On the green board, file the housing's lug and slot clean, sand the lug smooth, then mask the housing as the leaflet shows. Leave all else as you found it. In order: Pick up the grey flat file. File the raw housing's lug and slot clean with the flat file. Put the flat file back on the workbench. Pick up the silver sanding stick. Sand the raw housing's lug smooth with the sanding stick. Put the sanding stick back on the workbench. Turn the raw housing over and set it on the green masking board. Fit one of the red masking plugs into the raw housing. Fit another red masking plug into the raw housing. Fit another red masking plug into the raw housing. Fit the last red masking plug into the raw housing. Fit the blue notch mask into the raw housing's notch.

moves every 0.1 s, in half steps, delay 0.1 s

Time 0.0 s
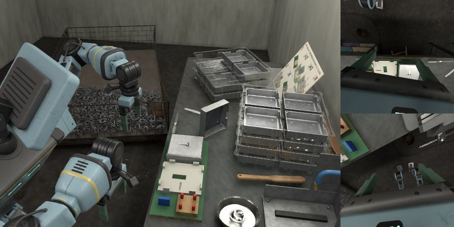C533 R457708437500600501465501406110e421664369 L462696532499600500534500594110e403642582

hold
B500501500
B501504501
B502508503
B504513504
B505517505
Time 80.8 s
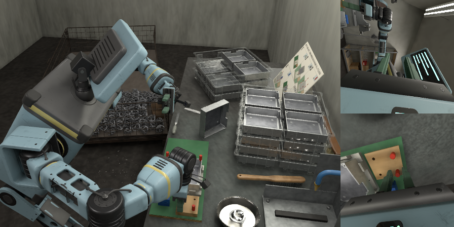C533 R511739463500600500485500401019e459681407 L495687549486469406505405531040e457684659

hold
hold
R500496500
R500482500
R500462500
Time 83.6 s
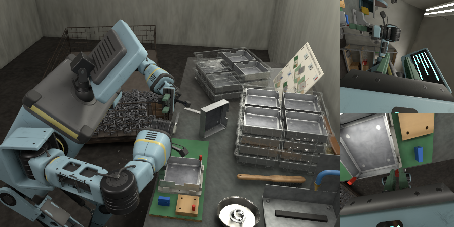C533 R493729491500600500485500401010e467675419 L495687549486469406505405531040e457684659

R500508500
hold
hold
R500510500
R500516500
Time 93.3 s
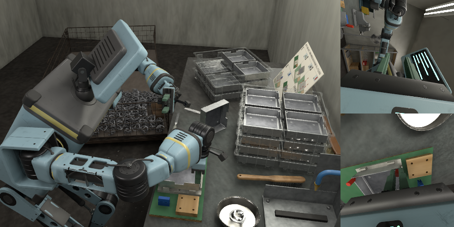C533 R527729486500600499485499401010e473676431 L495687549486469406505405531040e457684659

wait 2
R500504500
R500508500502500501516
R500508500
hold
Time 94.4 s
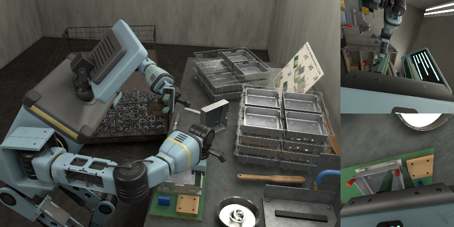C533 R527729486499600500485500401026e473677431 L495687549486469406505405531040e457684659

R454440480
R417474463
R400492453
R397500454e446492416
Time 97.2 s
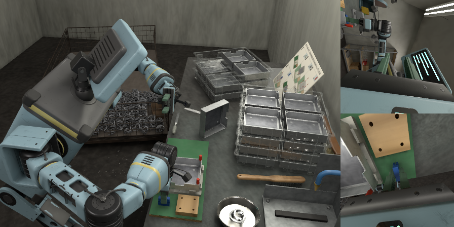C533 R496740472500600500485500401013e457682405 L495687549486469406505405531040e457683659

R506476506
R513450513
R521428524e519458525
R533422534e527452539
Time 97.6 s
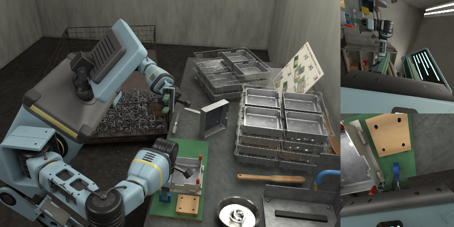C533 R497734473500600500485500401013e459679407 L495687549486469406505405531040e457683659

R546440550
R554470559
R546500550
R531518532
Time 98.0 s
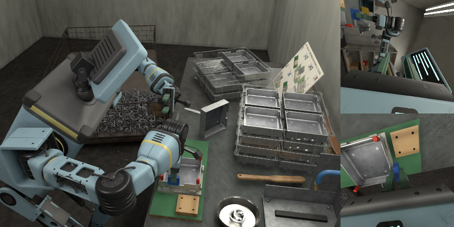C533 R506722483499600500485500401013e466672418 L495687549486469406505405531040e457684659

R516518516
hold
hold
hold
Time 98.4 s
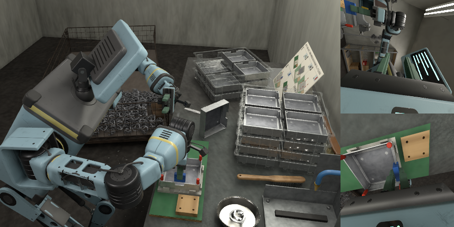C533 R510725487500600500485500401013e469674423 L495687549486469406505405531040e457684659

hold
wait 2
R498508499502500507500
R499514497502500513500
R499516497502500511500
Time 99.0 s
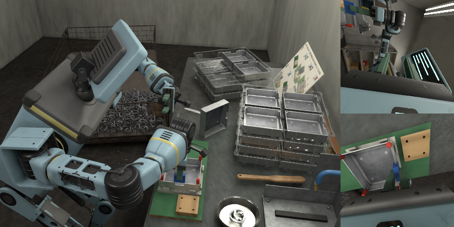C533 R510726487496600501485500401013e469674423 L495687549486469406505405531040e457684659

R500514500
R503508499
R504504499499500497500
R503504499498500493500
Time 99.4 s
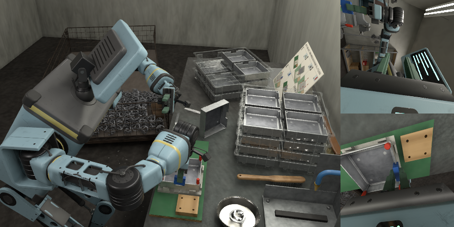C533 R510728487493600501485500401013e470676423 L495687549486469406505405531040e457684659

R498506499498500487500
R497504501499500489500
R499500502499500496500
R500500500
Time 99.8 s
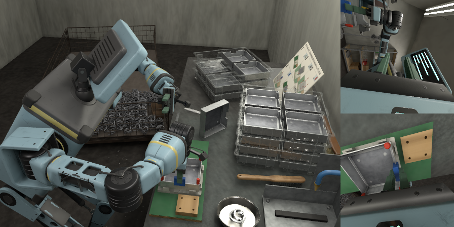C533 R510729487500600500485500401013e469676422 L495687549486469406505405531040e457684659

R500500500
hold
R500508500
R500516500
R500520500
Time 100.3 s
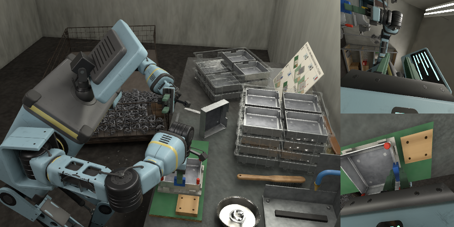C533 R510731487500600500485500401013e469677422 L495687549486469406505405531040e457684659

R500518500
R500522500
R500528500
R500530500
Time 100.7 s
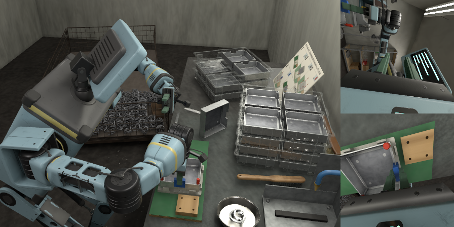C533 R510731487501600500485500401013e469677422 L494686549486469406505405531040e457684659

R500526500
R499508502
R499492502
R499488502
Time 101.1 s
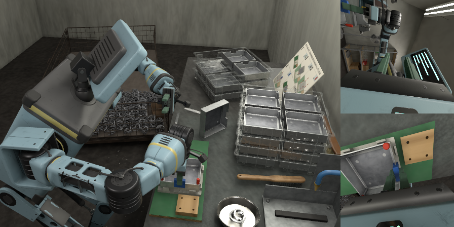C533 R510731487500600500485500401013e469678422 L495687549486469406505405531040e457684659

hold
hold
hold
hold
hold
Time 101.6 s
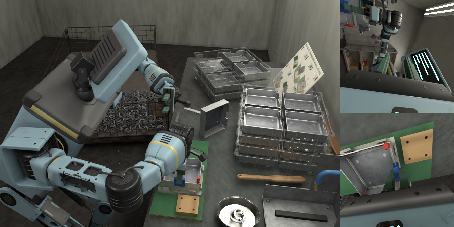C533 R510730487500600499485499401013e469677422 L495687549486469406505405531040e457684659

hold
R500502500
R500508500502500501521
hold
hold
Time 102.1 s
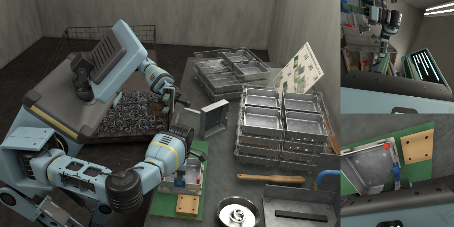C533 R510731487500600500485500401028e469678422 L495687549486469406505405531040e457684659

hold
R500498500
R500474500
R500448500e499466504
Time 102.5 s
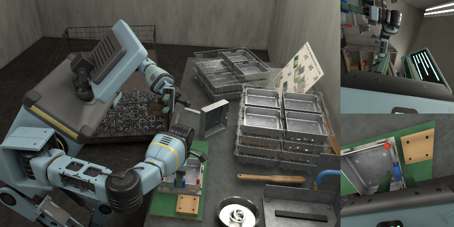C533 R510731487499600500485500401034e469678422 L495687549486469406505405531040e457684659

R492428497
R484420492
R472424484
R463434479
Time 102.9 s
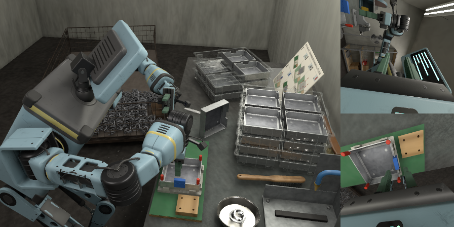C533 R508715486500600500485500401034e468670422 L495687549486469406505405531040e457684659

R464448481
R471464486500500500500
R484482492
hold
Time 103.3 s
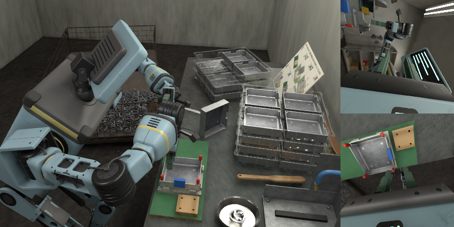C533 R501705482500600500485500401034e464665417 L495687549486469406505405531040e457684659

hold
hold
hold
hold
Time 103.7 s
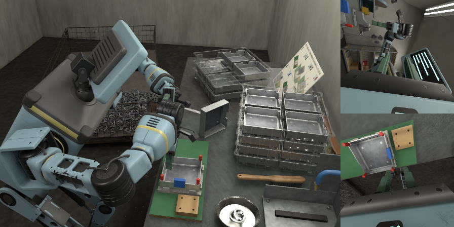C533 R501705482500600500485500401034e463664416 L495687549486469406505405531040e457684659

hold
hold
hold
hold
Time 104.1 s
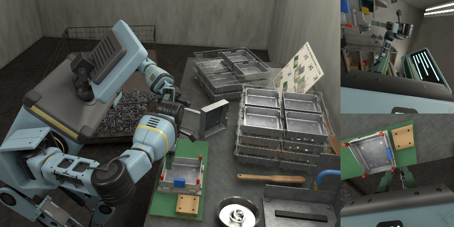C533 R501705482500600500485500401034e463664416 L495687549486469406505405531040e457684659

hold
